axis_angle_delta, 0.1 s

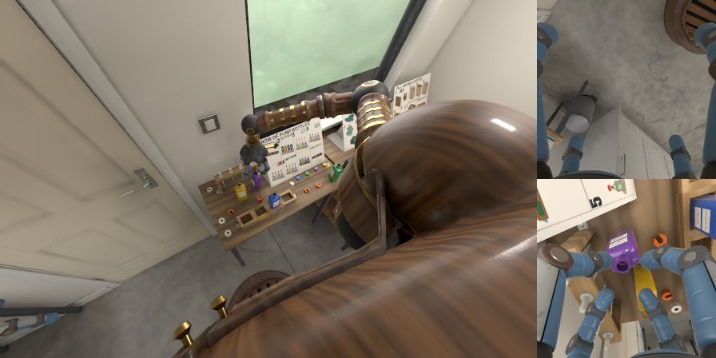R 609 -316 985, -1 1 -100, -43 90 1, 55, tips 0 -37 179, 37 0 179, 0 37 179, -37 0 179. L 366 515 1193, 0 0 -100, 0 -100 0, 195, tips 0 110 179, 110 0 179, 0 -110 179, -110 0 179. Base. Head -35 55. Camera 95 -40 1732, 47 -33 -82, -57 -82 0

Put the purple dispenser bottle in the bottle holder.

right position: 0.6 0.0 -0.4; rotation: -0.21 -0.79 0.58 0.7; gripper: 5.5; thumb: 0.0 0.0 0.0; index: 0.0 0.0 0.0; middle: 0.0 0.0 0.0; ring: 0.0 0.0 0.0
left position: 0.0 0.0 0.0; rotation: 0.03 -0.87 0.50 0.1
base: 0.0 0.0 0.0
